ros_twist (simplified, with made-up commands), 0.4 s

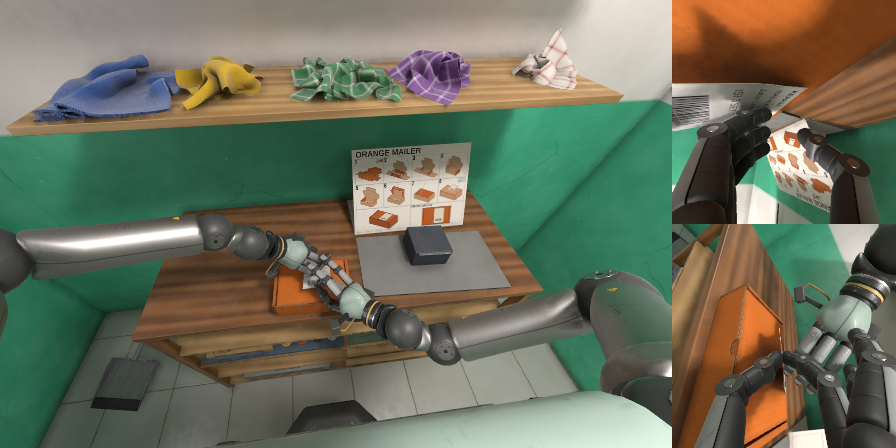R 444 -3 918, 64 72 -26, 38 0 93, 0, tips 0 -9 145, 23 78 145, 0 4 147, -23 79 145. L 550 -3 910, 29 -61 -73, 90 44 -1, 30, tips 0 24 145, 23 -23 146, 0 -23 146, -23 -23 146. Base. Head -7 48. Camera 133 -10 1509, 66 -8 -74, -12 -99 0

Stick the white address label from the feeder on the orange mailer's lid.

right_twist: {linear: {x: 0.000, y: 0.000, z: 0.000}, angular: {x: 0.00, y: 0.00, z: 0.00}}
right_gripper: {position: 0.000}
right_thumb: {thumb_x: 0.000, thumb_y: 0.000, thumb_z: 0.000}
right_index: {index_x: 0.000, index_y: 0.000, index_z: 0.000}
right_middle: {middle_x: 0.000, middle_y: 0.002, middle_z: 0.002}
right_ring: {ring_x: 0.000, ring_y: 0.000, ring_z: 0.000}
left_twist: {linear: {x: 0.002, y: -0.001, z: -0.006}, angular: {x: 0.00, y: 0.00, z: 0.00}}
left_gripper: {position: 0.030}
left_thumb: {thumb_x: 0.000, thumb_y: 0.000, thumb_z: 0.000}
left_index: {index_x: 0.000, index_y: 0.000, index_z: 0.000}
left_middle: {middle_x: 0.000, middle_y: 0.000, middle_z: 0.000}
left_ring: {ring_x: 0.000, ring_y: 0.000, ring_z: 0.000}
cmd_vel: {linear: {x: 0.000, y: 0.000}, angular: {z: 0.000}}
head: {pan: 0.00, tilt: 0.00}
